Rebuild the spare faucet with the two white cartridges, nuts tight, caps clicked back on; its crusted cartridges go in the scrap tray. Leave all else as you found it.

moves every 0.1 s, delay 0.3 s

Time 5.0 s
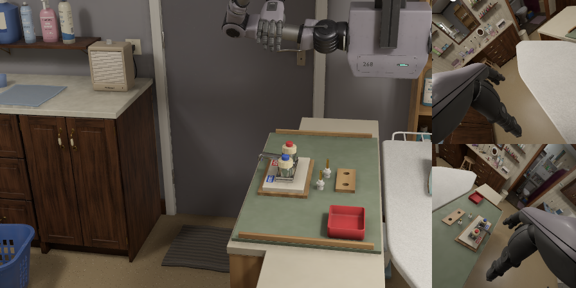C523 R548628753500600500477500403096t515488623i526605624m505606625r484606622l460602603e517627831 L726664638500600500523500597096t515512623i526395624m505394625r484394622l460398603e731679711

hold
B500499501
B500497502
B501493504
B501489506
B501485509
B502482512
B502479514
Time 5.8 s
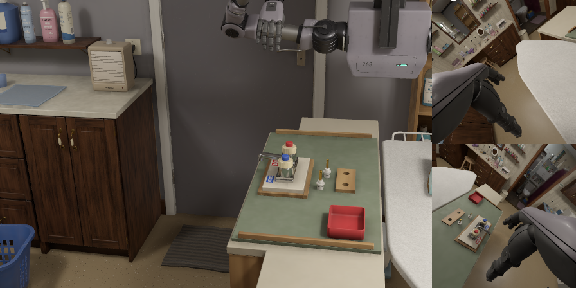C523 R547628753500600500478500402096t515488623i526605624m505606625r484606622l460602603e514627830 L725664639500600500522500598096t515512623i526395624m505394625r484394622l460398603e730679713

B503475515
B503471517
B503468520
B503465522
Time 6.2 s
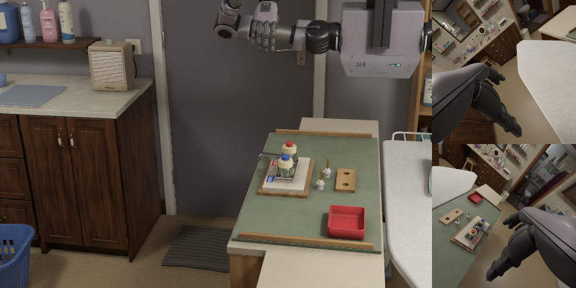C523 R541628750500600500481500402096t515488623i526605624m505606625r484606622l460602603e504627825 L724664642500600500519500598096t515512623i526395624m505394625r484394622l460398603e725679717

B504462524
B505458526
B505456527
B505452530
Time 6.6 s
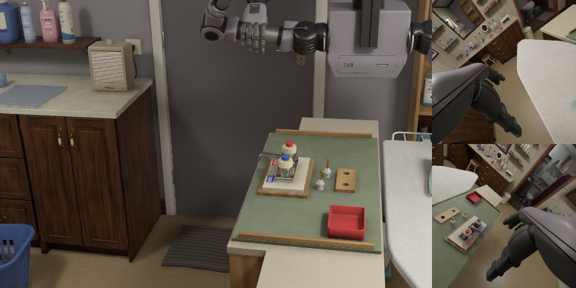C523 R531628745500600500487500401096t515488623i526605624m505606625r484606622l460602603e489627818 L720664649500600500513500599096t515512623i526395624m505394625r484394622l460398603e716679723

B506450532
B506447533
B507445534
B507442536
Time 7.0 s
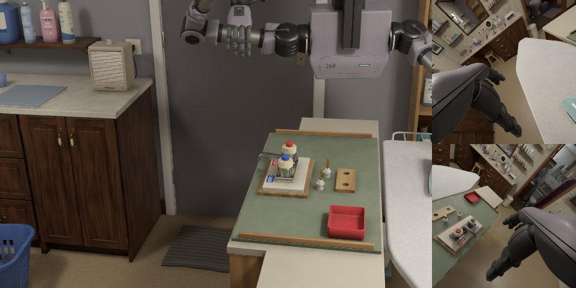C523 R517628737500600500496500400096t515488623i526605624m505606625r484606622l460602603e469627805 L713664656500600500504500600096t515512623i526395624m505394625r484394622l460398603e703679730

B507440538
B507437539
B508435540
B509432542
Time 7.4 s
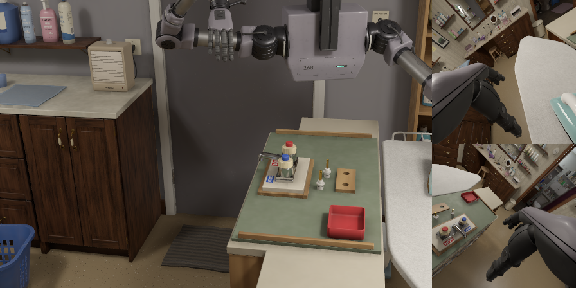C523 R502628725500600500506500400096t515488623i526605624m505606625r484606622l460602603e446627788 L705664665500600500494500600096t515512623i526395624m505394625r484394622l460398603e687679738

B509430544
B509429545
B509429545
B509428545
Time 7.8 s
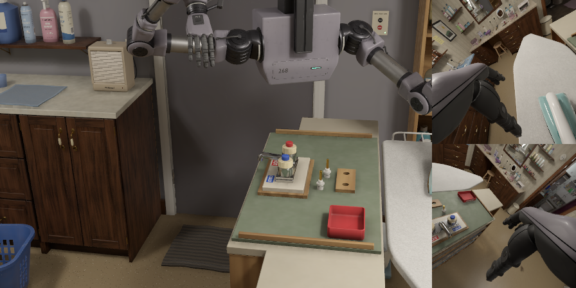C523 R485628710500600500518500402096t515488623i526605624m505606625r484606622l460602603e422627765 L693664674500600500482500598096t515512623i526395624m505394625r484394622l460398603e667679744

B510426546
B510423548
B510421549
B510421549
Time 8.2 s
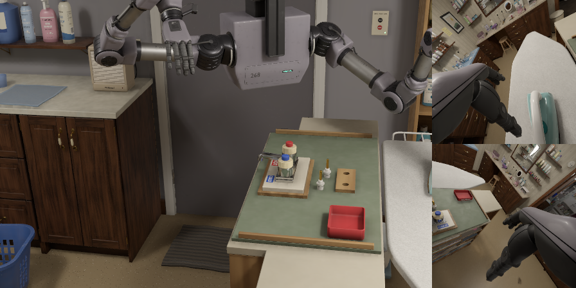C523 R469628691500600500530500405096t515488623i526605624m505606625r484606622l460602603e399627737 L680664683500600500470500595096t515512623i526395624m505394625r484394622l460398603e645679749

B511422549
B511421550
B510421550
B510421550
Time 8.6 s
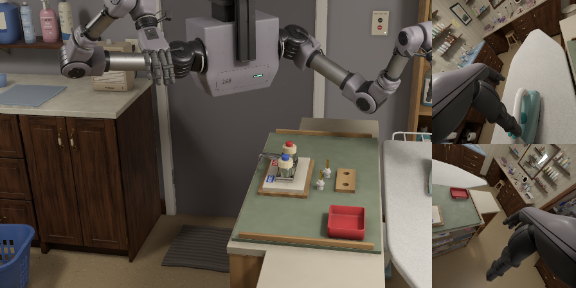C523 R454628668500600500544500410096t515488623i526605624m505606625r484606622l460602603e379627703 L665664690500600500456500590096t515512623i526395624m505394625r484394622l460398603e620679750

B510421550
B511420550
B510421549
B510422549
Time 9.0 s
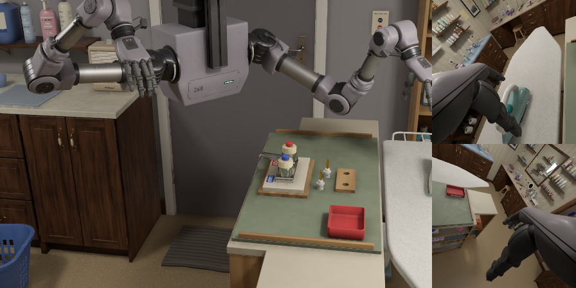C523 R444628643500600500556500417096t515488623i526605624m505606625r484606622l460602603e363627667 L649664695500600500444500583096t515512623i526395624m505394625r484394622l460398603e595679748

B510422549
B510422548
B510425547
B510427546
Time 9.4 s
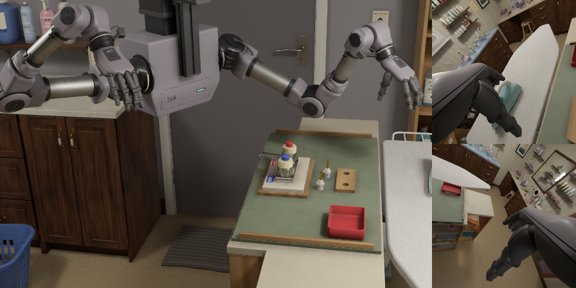C523 R436628616500600500567500426096t515488623i526605624m505606625r484606622l460602603e353627629 L631664698500600500433500574096t515512623i526395624m505394625r484394622l460398603e571679743

B510427546
B509428545
B509429544
B508433542
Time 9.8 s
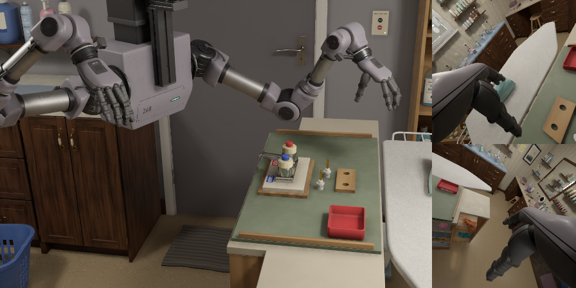C523 R433628590500600500577500436096t515488623i526605624m505606625r484606622l460602603e349627592 L615664697500600500423500564096t515512623i526395624m505394625r484394622l460398603e550679734

B508434541
B508436540
B507439538
B507440538
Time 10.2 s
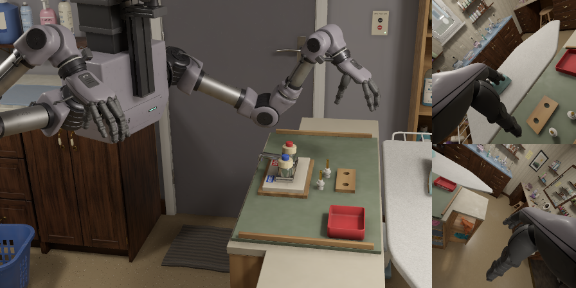C523 R433628566500600500584500446096t515488623i526605624m505606625r484606622l460602603e349627557 L600664695500600500416500554096t515512623i526395624m505394625r484394622l460398603e530679723

B507442536
B507445534
B506449531
B505452530
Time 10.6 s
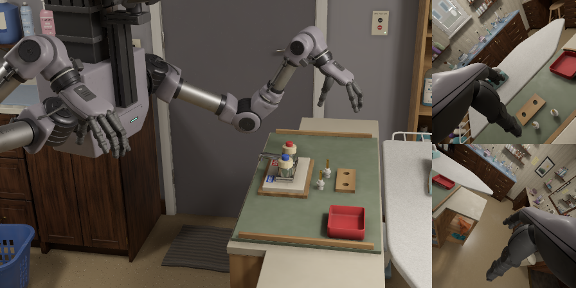C523 R435628545500600500590500456096t515488623i526605624m505606625r484606622l460602603e353627527 L587664692500600500410500544096t515512623i526395624m505394625r484394622l460398603e515679712

B505454529
B504458527
B504461525
B504464522
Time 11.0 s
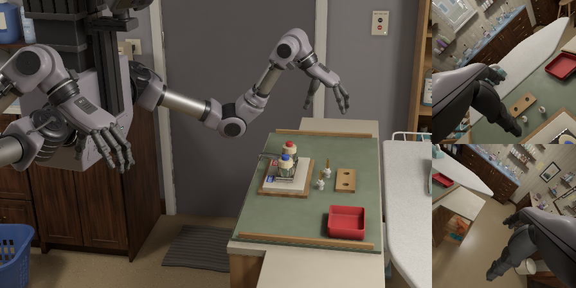C523 R439628527500600500594500465096t515488623i526605624m505606625r484606622l460602603e359627503 L577664688500600500406500535096t515512623i526395624m505394625r484394622l460398603e503679702

B504466521
B503469519
B503473517
B502477514
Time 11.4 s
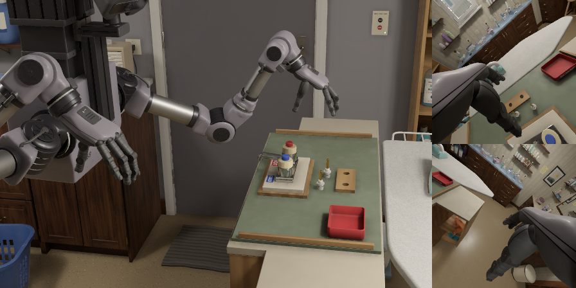C523 R443628515500600500596500471096t515488623i526605624m505606625r484606622l460602603e365627486 L569664685500600500404500529096t515512623i526395624m505394625r484394622l460398603e495679694

B502481512
B501484510
B501487508
B501491506
